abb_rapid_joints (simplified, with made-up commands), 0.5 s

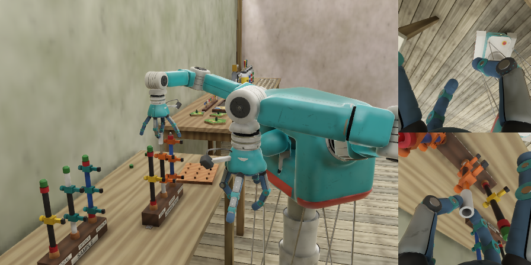R joints 80 83 -64 109 104 -95 -12, 421 -364 323, -1 -1 -100, 56 83 -1, 13, tips 0 -12 123, 80 0 120, 0 14 123, -79 0 121. L joints 92 89 -71 114 -69 95 5, 389 360 367, 0 0 -100, 75 -66 0, 30, tips 0 22 123, 96 0 109, 0 -22 123, -96 0 108. Torso joints 430. Base. Camera 690 1003 728, -29 -92 -28, -95 31 -2
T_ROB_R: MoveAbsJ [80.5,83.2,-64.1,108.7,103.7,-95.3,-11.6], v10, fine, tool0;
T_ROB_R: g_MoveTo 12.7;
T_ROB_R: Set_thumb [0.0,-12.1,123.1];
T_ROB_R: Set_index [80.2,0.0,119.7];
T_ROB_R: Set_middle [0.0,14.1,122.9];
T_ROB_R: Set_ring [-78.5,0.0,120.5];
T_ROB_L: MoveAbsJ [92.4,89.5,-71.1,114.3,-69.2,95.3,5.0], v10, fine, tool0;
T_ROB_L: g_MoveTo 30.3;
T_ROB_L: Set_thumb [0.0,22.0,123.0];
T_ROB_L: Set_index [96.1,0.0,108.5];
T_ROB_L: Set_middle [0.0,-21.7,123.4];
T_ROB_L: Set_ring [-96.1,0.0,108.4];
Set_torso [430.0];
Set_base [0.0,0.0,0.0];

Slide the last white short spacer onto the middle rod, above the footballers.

T_ROB_R: MoveAbsJ [75.8,82.7,-65.5,110.5,99.9,-90.3,-11.1], v100, fine, tool0;
T_ROB_R: g_MoveTo 0.0;
T_ROB_R: Set_thumb [0.0,-8.0,121.0];
T_ROB_R: Set_index [80.7,0.0,119.4];
T_ROB_R: Set_middle [0.0,8.1,119.9];
T_ROB_R: Set_ring [-81.4,0.0,119.2];
T_ROB_L: g_MoveTo 30.9;
T_ROB_L: Set_thumb [0.0,22.1,123.0];
T_ROB_L: Set_middle [0.0,-21.8,123.4];
T_ROB_L: Set_ring [-96.2,0.0,108.3];
